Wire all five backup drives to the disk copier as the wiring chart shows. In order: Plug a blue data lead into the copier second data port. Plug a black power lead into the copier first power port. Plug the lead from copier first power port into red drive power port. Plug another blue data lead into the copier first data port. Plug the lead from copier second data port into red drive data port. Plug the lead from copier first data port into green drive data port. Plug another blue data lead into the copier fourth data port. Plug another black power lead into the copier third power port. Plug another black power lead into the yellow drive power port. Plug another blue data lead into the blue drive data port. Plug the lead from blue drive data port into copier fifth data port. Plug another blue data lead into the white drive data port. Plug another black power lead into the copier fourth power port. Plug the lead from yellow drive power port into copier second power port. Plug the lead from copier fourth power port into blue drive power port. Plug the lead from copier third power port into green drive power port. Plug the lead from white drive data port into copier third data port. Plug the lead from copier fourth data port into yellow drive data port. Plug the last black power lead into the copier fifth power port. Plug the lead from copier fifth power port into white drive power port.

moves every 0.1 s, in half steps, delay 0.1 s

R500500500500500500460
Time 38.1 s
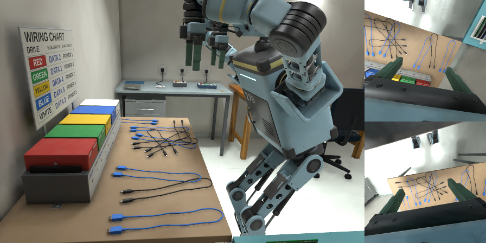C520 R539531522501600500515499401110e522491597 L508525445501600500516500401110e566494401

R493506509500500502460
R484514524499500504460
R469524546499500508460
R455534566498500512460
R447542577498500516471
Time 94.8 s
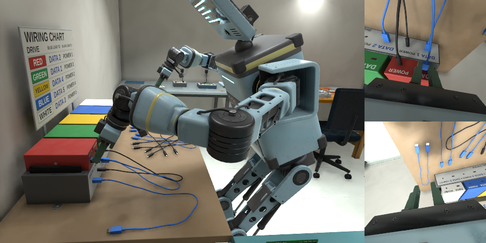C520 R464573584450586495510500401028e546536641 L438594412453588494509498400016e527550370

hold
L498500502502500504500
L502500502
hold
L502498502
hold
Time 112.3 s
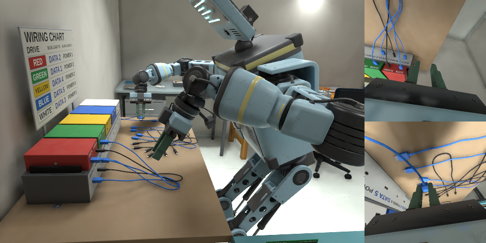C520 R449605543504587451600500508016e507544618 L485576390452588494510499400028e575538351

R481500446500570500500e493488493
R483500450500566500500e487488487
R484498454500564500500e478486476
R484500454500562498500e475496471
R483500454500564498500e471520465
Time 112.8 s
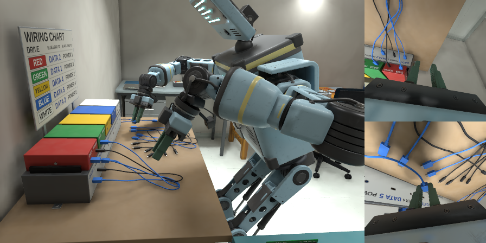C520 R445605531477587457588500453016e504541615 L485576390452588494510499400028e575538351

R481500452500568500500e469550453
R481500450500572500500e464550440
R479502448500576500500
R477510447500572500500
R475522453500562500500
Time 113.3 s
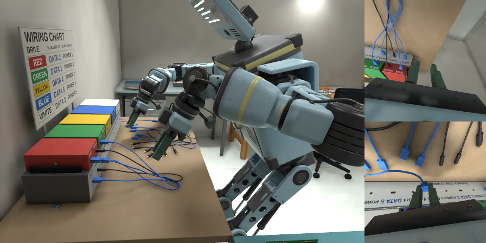C520 R439605515455587482537500407016e494550600 L485576390452588494510499400028e575538351

R473532465500546500500
R470526481500524502500
R471514493500508502500
R482506500498502500500
hold
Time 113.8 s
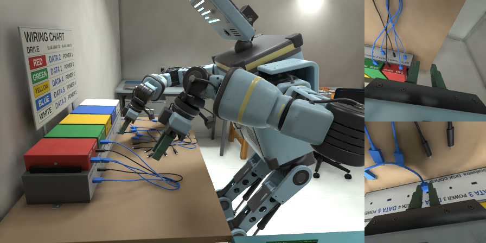C520 R432611509451587496509500400016e488555583 L485576390452588494510499400028e575538351

hold
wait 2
R500500498
R496500496
R493500493
R490500495
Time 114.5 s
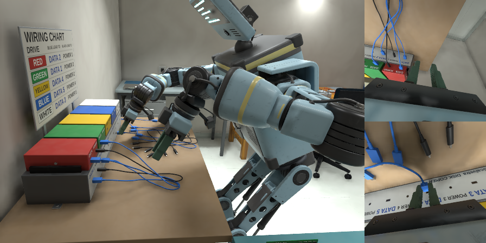C520 R431611509451587495509500400016e488555583 L485576390452588494510499400028e575538351

R490500497e497492494
R490500499
R490500499
R488500499
R484500498
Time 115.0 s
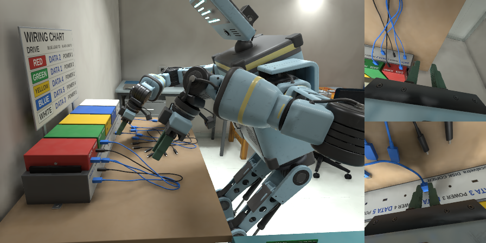C520 R429611508452587495509500400016e487554581 L485576390452588494510499400028e575538351

R482500498
R478500498
R476500498
R472500497
R468500497
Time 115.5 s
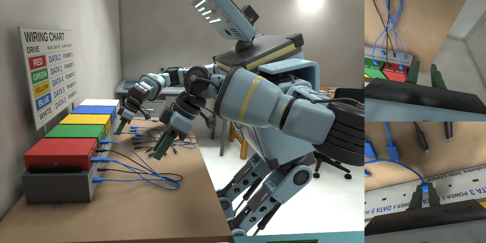C520 R429611508453588496509500400016e487554580 L486576390452587494510499400028e575538351

R468500497
R496502500500500500500
R496502500500500504500
hold
hold
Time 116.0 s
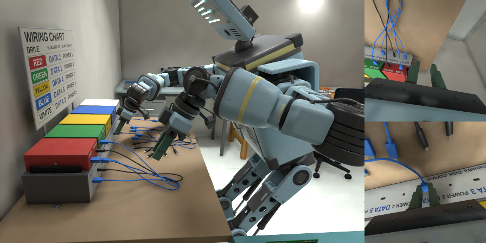C520 R428611507454589496509500400016e487554579 L485576390452588494510499400028e575538351

hold
hold
R498500500498500504500
R500500500
hold
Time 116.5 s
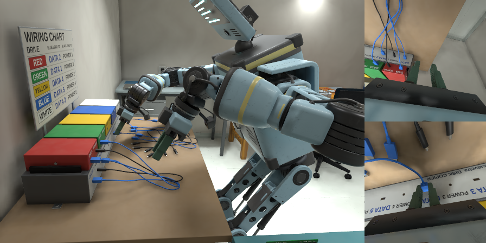C520 R428611507451587495509500400016e487555580 L485576390452588494510499400028e575538351

hold
R502498500500500500512
hold
R500500500
hold
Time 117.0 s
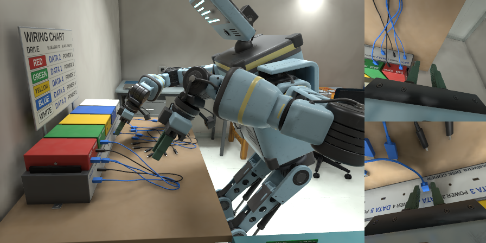C520 R428611507451587495509500400028e487555580 L485576390452588494510499400028e575538351

R506494501
R518480502
R538474502500494500495
R562478500502486500500
R580492500502480500500e510492537
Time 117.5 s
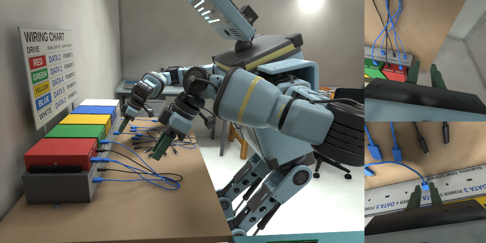C520 R434607508451587494512500401023e488554583 L485576390452588494510499400028e575538351

R591508499500474500500e514498542
R579526496500472500500
R557542492500476498500
R525544488500484498500
R501542492
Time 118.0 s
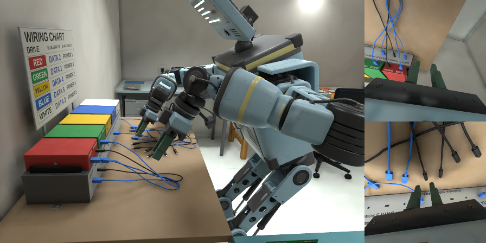C520 R453613506454587484534500406023e491555591 L485576390452588494510499400028e575539351

R488528495
hold
hold
hold
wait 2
R498502500
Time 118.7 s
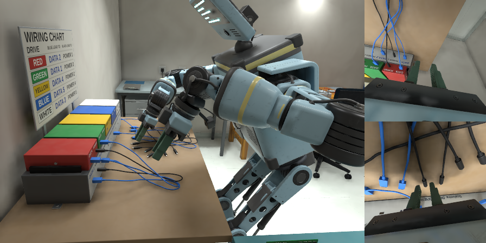C520 R451617505454587483535500406023e491558590 L485576390452588494510499400028e575539351

R498504498500502500500
R498504498500504500500
R496504500
R494504499500504500500
R496504500
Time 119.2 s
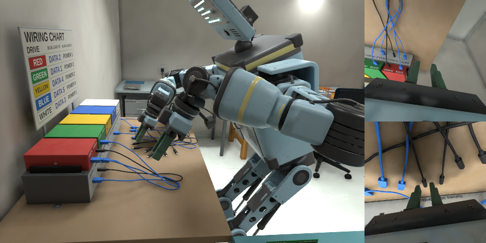C520 R451618505454587484533500406023e491559590 L485576390452588494510499400028e575539351

R496506500498504500500
R496508500
R498508498
R498510498
R498510500
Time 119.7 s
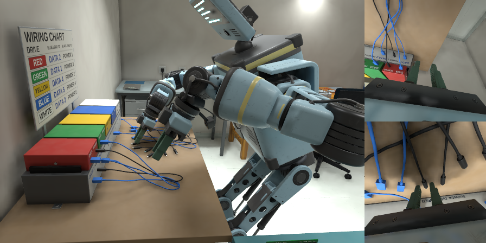C520 R450620505454587485531500405023e491560589 L485576390452588494510499400028e575539351

R498510500
R498510500
R500510500
R500510500
R500500500
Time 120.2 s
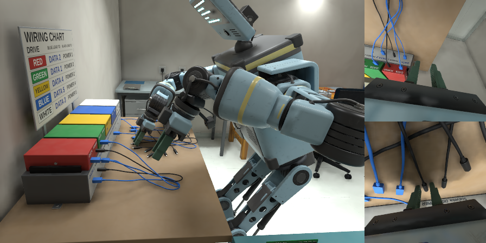C520 R449622505454587485531500405023e491562588 L485576390452588494510499400028e575539351

hold
hold
hold
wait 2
R500500500500500500477
hold
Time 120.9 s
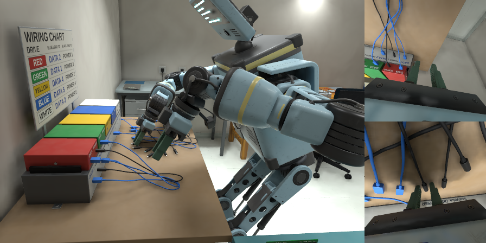C520 R449622505454587485531500405023e491562588 L485576390452588494510499400028e575539351

hold
hold
R502498500
R508486503
R516472506502502502500
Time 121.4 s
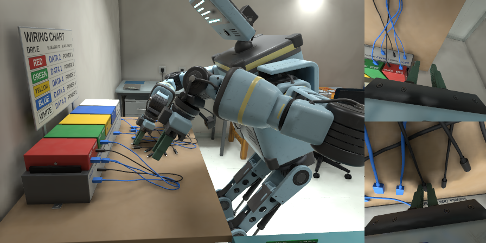C520 R449622505454587485531500405011e491562589 L485576390452588494510499400028e575539351

R525454509
R527442507
R503444490500508500500
R469460467500518498500e477478449
R443480448500524498500e472486423
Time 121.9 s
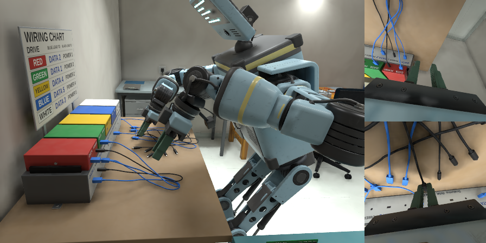C520 R454610505452587486528500404011e491557590 L485576390452588494510499400028e575539351

R431498443500524500500e476498415
R438512456500518502500e485506428
R447516469500512502500
R455516483
R465510490500502500500
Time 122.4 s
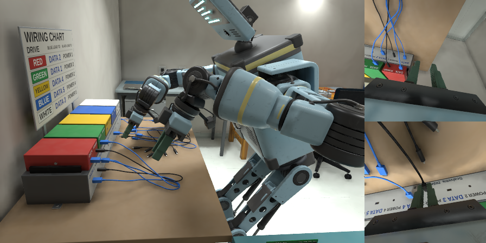C520 R438610493451587496510501401011e486556571 L485576390452588494510499400028e575539351

R480504496
R494502499
R500500502500500502500
hold
R500500500
